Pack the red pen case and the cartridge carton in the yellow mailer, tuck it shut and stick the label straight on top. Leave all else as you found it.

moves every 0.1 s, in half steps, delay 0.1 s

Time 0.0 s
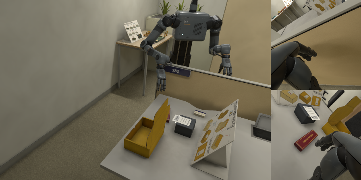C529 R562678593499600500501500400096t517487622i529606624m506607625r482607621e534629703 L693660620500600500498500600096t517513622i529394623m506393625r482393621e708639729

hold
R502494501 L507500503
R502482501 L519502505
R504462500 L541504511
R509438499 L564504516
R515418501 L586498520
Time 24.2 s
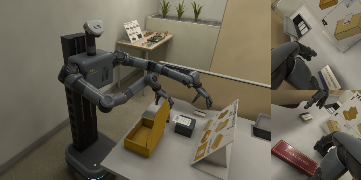C529 R564690543499600499598501478078t517499624i528593625m506594625r483594621e468655497 L634692552499600500414500551096t517513622i529394623m506393625r482393621e542648620

R528512515501498498500e516476519
R513504505 L498498499501498498500
hold
hold
hold
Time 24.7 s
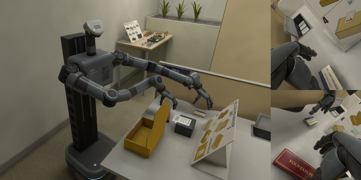C529 R569693546500600499598500479078t517499624i528593625m506594625r483594621e470652500 L635693552500600500414500550096t517513622i529394623m506393625r482393621e542648620

hold
hold
R501506498 L502506501
R501516498500502500500e501494496 L504514500
R503530499500504500500e504486495 L507528498
R504540495500506500500e503488497 L509540499
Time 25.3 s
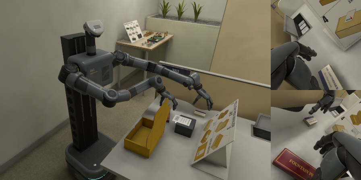C529 R569695546500600499598500478078t517499624i528593625m506594625r483594621e470651499 L635695552500600500414500550096t517513622i529394623m506393625r482393621e542649618

R502548494502506501500e503492499 L508550501
R502550494502506501500e503494503 L510552502500498500500
R501548496e505492504 L506550500
R501542498e505492504 L504542500
R500532500e505494504 L502534501
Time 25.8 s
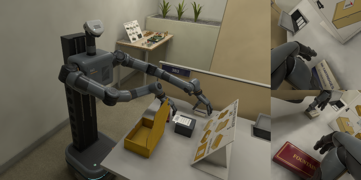C529 R570708545500600500597500474078t517499624i528593625m506594625r483594621e471649500 L638708552500600500413500550096t517513622i529394623m506393625r482393621e541653613

R499524502t500503500i500496500m500497500r500498500e503494503 L500524500t500498501i500502501m500503500r500503500
R500514500t500505500i499494500m500495500r501492500e502492501 L500516500t500496501i500504501m500505500r500505500
R500508500t500505500i499494500m500495500r501490500e504490501 L499512502i500504501m500505500r500505500
R500504500500502500500t500505500i499494500m500495500r500495500 Lt500496501i499506500m500506500r500505500
Rt500505500m500495500r500497500 L497510501t500495501m500507501r500504500
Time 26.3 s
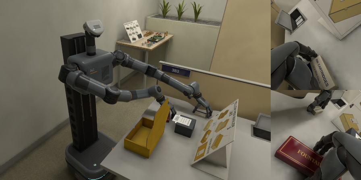C529 R570712545500600500597500474068t517504624i527587625m506589624r484586621e472647501 L638712552501600499413501550096t517509623i529398625m506394624r482398621e541655612

Rt500501500i500499500m500499500 Lt500496501i500501500m500503501
Rt500506500i500496500m500498500r501494500 Lt500485502i500505501m500506501r500504500
Rt500515499i499491499m500496499 Lt500474502i499512502m500510501r500504500
Rt501526497i499485499m500492499r500496500 Lt501467500i499516502m500513501
Rt502527495i499484498m500490499r500496499 Lt502471499i499514501m500509501r500502500
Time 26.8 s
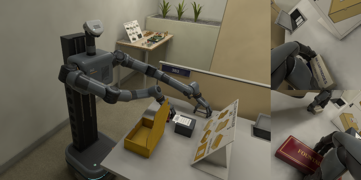C529 R570712545500600500596500473049t517516623i527579624m506582624r484581621e472647501 L638712552501600500413501550076t516497625i528406625m506403624r483405621e541654612

Rt502526494i499482497m500490499r500495499 Lt503473499i499517501m500506501r500503500
Rt502527494i498481497m500491499 Lt503474498i499518500m500507500
Rr500495500 Lr500502500
Li499518500
Lt504473497i499519500m500507500r500502500
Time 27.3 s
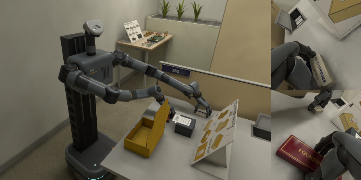C529 R570712545500600500596500473046t517516624i526578625m506579624r484580621e472647501 L638712552500600500413500550074t515496624i528407625m506405624r483408621e541654612

hold
hold
R503504499
hold
R503504499
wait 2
R503498499 L499506502
R501488498e503482493 L499498502
R496470499e504472484 L497478501500504500500
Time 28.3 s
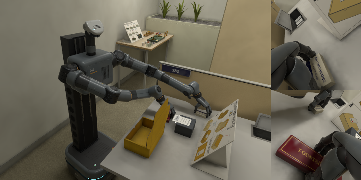C529 R570712545500600500596500473046t517516624i526578625m506579624r484580621e473645500 L638712552501600500413501550073t516495624i528406625m506405624r483409621e541654612

R487450495500502500500 L492456499500512500500
R466438489500504500500 L479440494500524500500
R447434477500506500500 L465436491500536500500
R432440459500508500500 L450444485500548500500
R424448443500510500500e460478416 L438452478499556502500
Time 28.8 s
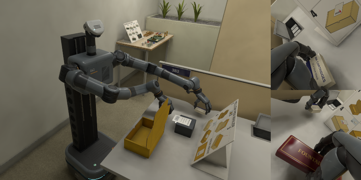C529 R562698541501600500595500470046t517516624i526578625m506579624r484580621e468639486 L632699551501600500426501567073t516495624i528406625m506405624r484410621e541650621

R422458429499510502500e448476413 L428462475501560503500
R425464416499510502500e440478417 L423468470501560503500
R433470408499510502500e433482423 L421472465499560502500
R439476402501510503500e427486429 L422478463499560502500
R443484397501510503500e422488436 L424480464501560503500
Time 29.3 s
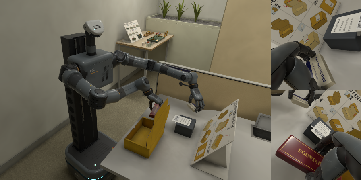C529 R542688520501600500592499461046t517516624i526578625m506579624r484580621e451634464 L613690543501600500472501596073t516495624i528406625m506405624r484410621e541647625

R446488396499508502500e419486443 L423482460501560503500
R447494394499508502500e416488451 L422484457499560502500t504473498r500501500
R448502396499508502500e413490458 L425486456499560502500
R451506406e417488466 L432488459501554503500
R457506421500504500500e430486475 L443488463501546503500
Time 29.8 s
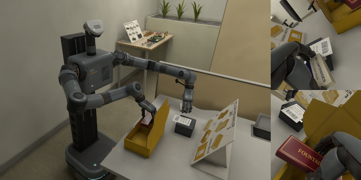C529 R528686493500600500589500454046t517516624i526578625m506579624r484580621e428631451 L593686532501600500527500596073t516495624i528406625m506405624r484410621e542647619

R470506445e452492486 L460494476499534502500
R483504468 L476494484499520502500
R492502486 L490496494500510500500
R498500495499502502500
L500500500499500502500
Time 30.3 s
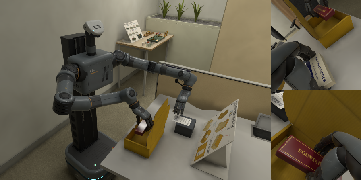C529 R522687482500600500588500453046t517516624i526578625m506579624r484580621e420630449 L585685527501600500548500588073t517495624i528406625m506405624r484410621e543647615

hold
hold
hold
hold
R497498501
hold
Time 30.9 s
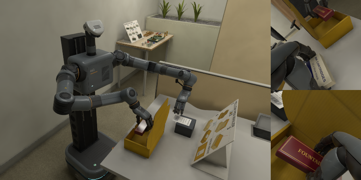C529 R522687482500600500588500453046t517516624i526578625m506579624r484580621e420630449 L585685527500600500548500588073t517495624i528406625m506405624r484410621e543647614

R497498501
hold
hold
R500498500t503528493r500495499
R503502499
R503506497
